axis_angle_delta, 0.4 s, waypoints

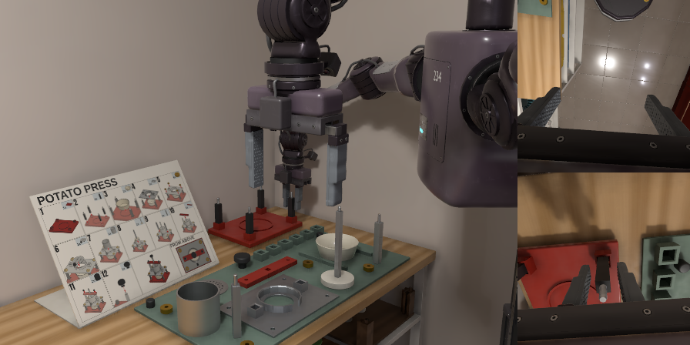R 356 -689 76, 2 1 -100, -76 65 -1, 34. L 377 278 423, 0 0 -100, -78 62 0, 110. Base. Camera 393 926 615, 4 -96 -26, -100 -4 -1

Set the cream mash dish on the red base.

right position: 0.4 1.0 6.1; rotation: -0.43 0.55 0.71 1.0
left position: 0.0 0.0 0.0; rotation: -0.99 -0.14 0.09 0.1
base: 0.0 0.0 0.0
